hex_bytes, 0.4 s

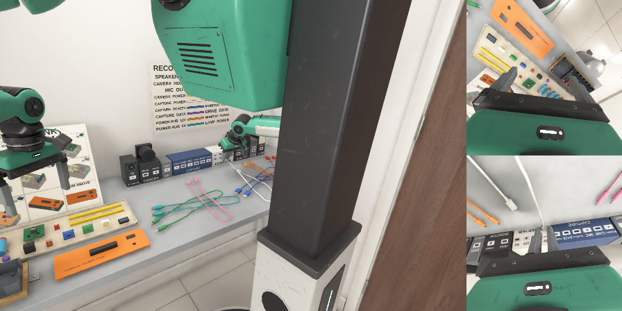R -11 463 1079, -30 87 40, -80 0 -60, 12. L -422 335 507, 0 100 0, -36 0 -93, 110. Base. Camera 548, 2 39 92, 100 -5 0

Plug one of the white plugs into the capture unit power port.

6BB957A1B81F804830FFF7F4803807800800800000800800800
